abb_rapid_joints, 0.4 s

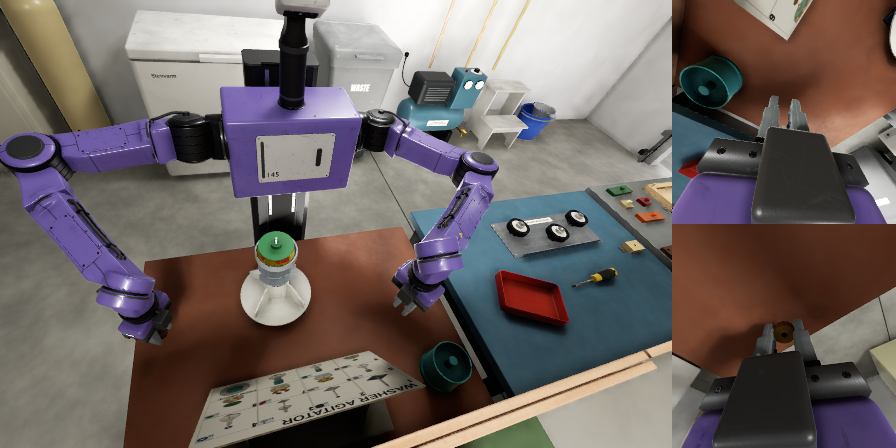R joints 107 83 59 118 -68 -91 -1, 414 -371 64, 0 0 -100, 89 -46 0, 28. L joints 94 45 91 97 -49 -114 25, 525 183 184, 0 0 -100, -91 -42 0, 17. Torso joints 657. Base. Camera 761 -153 829, -59 29 -75, 28 95 15
T_ROB_R: MoveAbsJ [107.0,83.3,58.5,117.9,-68.4,-90.7,-1.1], vmax, fine, tool0;
T_ROB_R: g_MoveTo 27.6;
T_ROB_L: MoveAbsJ [94.4,44.6,90.7,96.7,-48.9,-114.2,24.8], vmax, fine, tool0;
T_ROB_L: g_MoveTo 16.8;
Set_torso [657.3];
Set_base [0.0,0.0,0.0];

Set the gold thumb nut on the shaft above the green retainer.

T_ROB_R: MoveAbsJ [113.4,78.4,66.6,127.8,-53.4,-105.2,6.6], vmax, fine, tool0;
T_ROB_R: g_MoveTo 17.6;
T_ROB_L: MoveAbsJ [94.4,44.7,90.7,96.8,-49.0,-114.2,24.8], vmax, fine, tool0;
Set_base [0.1,0.0,0.0];
